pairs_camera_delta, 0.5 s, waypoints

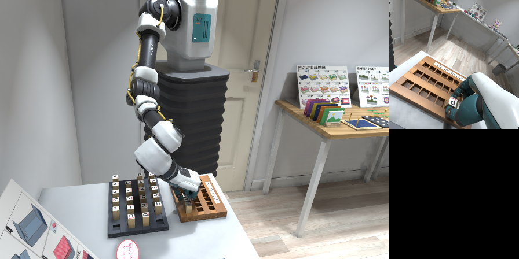R -29 210 870, -7 82 57, 97 -8 25, 6, tips 16 32 124, 16 63 126, 7 45 63, -10 42 56, -22 42 51. Base. Camera 578, 7 -91 -41

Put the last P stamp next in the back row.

position x=+0 y=-6 z=-2 grip=+10 thumb thumb_x=-1 thumb_y=-8 thumb_z=-1 index index_x=-1 index_y=+5 index_z=-1 middle middle_x=+0 middle_y=-1 middle_z=+7 ring ring_x=+0 ring_y=-2 ring_z=+6 little little_x=+0 little_y=-2 little_z=+4 | base forward=+0 left=+0 turn_left=+0.0
